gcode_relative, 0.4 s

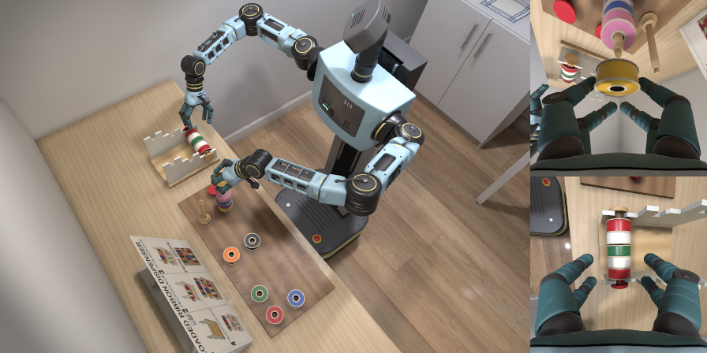R 470 -377 152, 24 33 -91, 97 0 26, 66, tips 19 -41 131, 19 41 131, -19 41 131, -19 -42 131. L 560 -75 226, 34 -54 -77, 85 53 0, 49, tips 19 31 131, 19 -35 131, -19 -9 126, -19 10 126. Base. Camera 860 524 1333, -33 -40 -86, -81 59 4

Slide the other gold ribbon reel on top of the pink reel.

T1 G91 G1 X0.0 Y0.0 Z0.0 A0.0 B0.0 C0.0 S66.6
T2 G91 G1 X0.7 Y-0.3 Z-16.8 A-0.3 B0.4 C0.0 S35.3
T2 M100 (thumb) 0.0 9.1 3.0
T2 M100 (index) 0.0 -14.1 4.0
T2 M100 (middle) 0.0 -14.0 4.1
T2 M100 (ring) 0.0 13.9 4.2
